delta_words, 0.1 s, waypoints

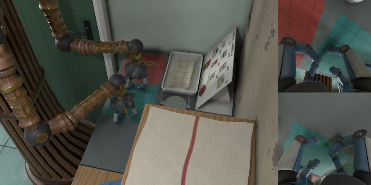R -157 1327 1014, 4 99 10, -89 -2 46, 47, tips 0 -32 177, 34 0 132, 0 34 179, -34 0 132. L -102 1324 1209, -7 100 -6, 86 3 -51, 32, tips 0 22 177, 34 0 132, 0 -30 182, -34 0 132. Base. Camera 2155, -5 75 66, 100 6 0

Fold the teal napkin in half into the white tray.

R down 2 tipaway 0 open 6t500501499i500500500m501506501r500500500 L right 2 down 4 near 1 tipnear 1 tipright 1 close 16t500499500i500500500m500516493r500500501 B500500500
